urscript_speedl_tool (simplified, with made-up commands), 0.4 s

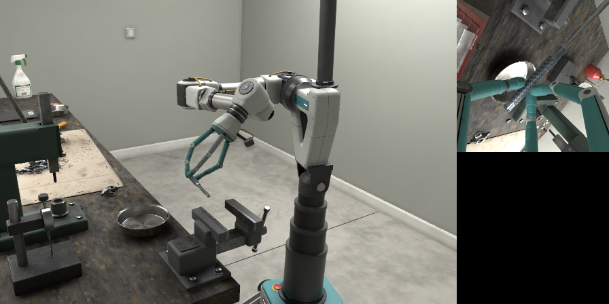R -96 484 1096, -59 71 -40, -58 -71 -40, 6, tips 0 -18 199, -1 3 195, -7 1 200. Base. Camera 655, 1 35 94, 100 -2 0

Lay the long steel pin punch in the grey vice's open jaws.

speedl(in_tool([0.004, 0.001, 0.002, 0.00, 0.00, 0.00]), a=5)
rq_move(199)
set_thumb([0.000, 0.000, 0.000])
set_index([0.000, 0.000, 0.000])
set_middle([0.003, 0.003, 0.000])
set_base([-0.094, 0.162, -0.079])
